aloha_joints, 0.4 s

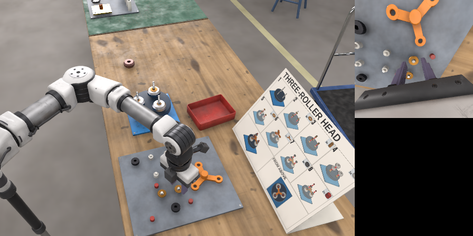R joints -64 88 92 105 93 89 93, 723 95 38, 0 0 -100, 71 -70 0, 37. Torso joints 631. Base. Camera 706 -386 842, 2 69 -72, 100 -2 1
[-1.114, 1.533, 1.599, 1.840, 1.621, 1.554, 1.625, 0.34, 0.631, 0.000, 0.000, 0.000]

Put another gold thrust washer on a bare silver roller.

[-1.115, 1.516, 1.623, 1.838, 1.644, 1.533, 1.628, 0.34, 0.631, 0.000, 0.000, 0.000]
